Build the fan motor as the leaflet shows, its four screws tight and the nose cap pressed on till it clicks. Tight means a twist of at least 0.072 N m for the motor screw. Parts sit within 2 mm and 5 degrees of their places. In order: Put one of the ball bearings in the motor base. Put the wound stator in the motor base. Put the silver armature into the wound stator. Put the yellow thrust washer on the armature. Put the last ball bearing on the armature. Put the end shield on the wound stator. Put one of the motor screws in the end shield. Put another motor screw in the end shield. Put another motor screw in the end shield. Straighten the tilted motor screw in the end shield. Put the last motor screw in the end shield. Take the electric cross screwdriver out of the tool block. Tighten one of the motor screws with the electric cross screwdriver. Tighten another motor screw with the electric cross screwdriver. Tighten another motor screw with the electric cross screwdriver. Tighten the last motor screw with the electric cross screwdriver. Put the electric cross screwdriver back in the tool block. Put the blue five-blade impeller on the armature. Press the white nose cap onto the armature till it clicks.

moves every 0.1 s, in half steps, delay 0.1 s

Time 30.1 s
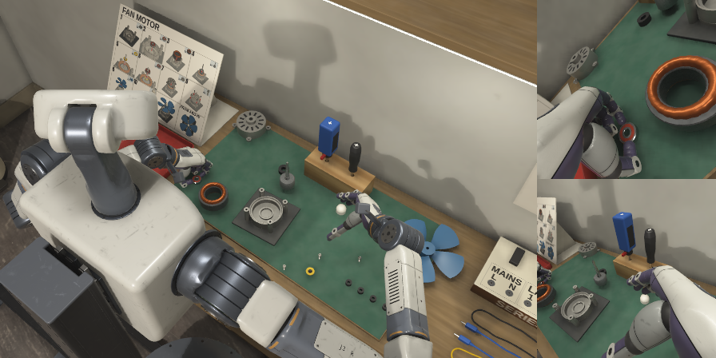C553 R531774430433571521529500596096t515488623i521606624m504606625r487607622l472604602e548738315 L436817491500600500422500438014t517475606i517435608m506457573r490460565l478461559e343772439

Lt501496499i501504499m500500497r500500497
Li501505499m500500497r500499497l501499498
Lt501495498m500500497l501499498
Li501507498m500500497r500499498l501499498
Lt500495497m500500497r500499498l500499498
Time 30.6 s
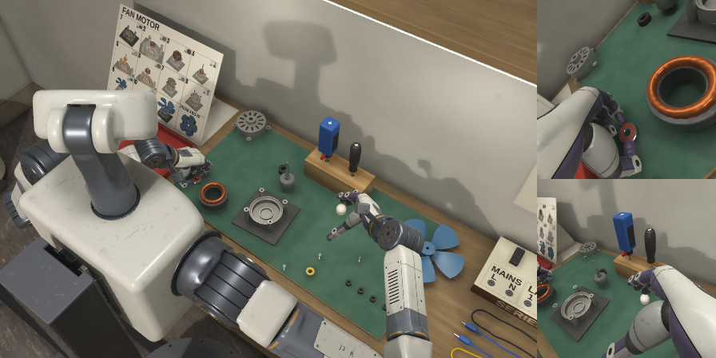C553 R531774430433571521529500596096t515488623i521606624m504606625r487607622l472604602e548738315 L436817491500600500422500438014t517474607i518434608m506457568r490459561l479460555e343772439

Lt500494497i501508497r500499497
Lt500493497i501509497m500499498l500500498
hold
L500502500m500499498r499499498l500499498
L500498500
L500492500
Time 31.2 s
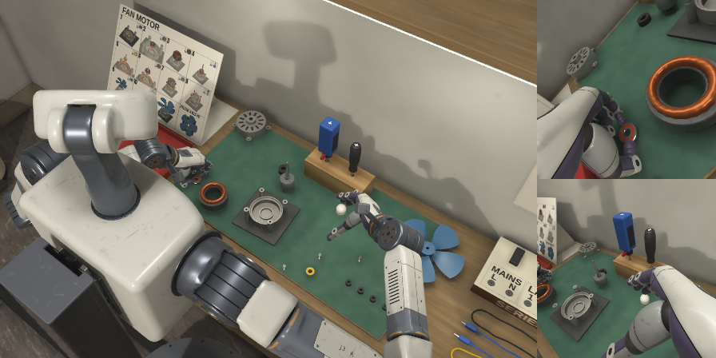C553 R531774430433571521529500596096t515488623i521606624m504606625r487607622l472604602e548738315 L436817491500600500422500438014t517474607i517434608m506456565r490458557l479459552e343772439

L500482500
L500474500i502509496m500500499
L500470500
L500472500
L500480500
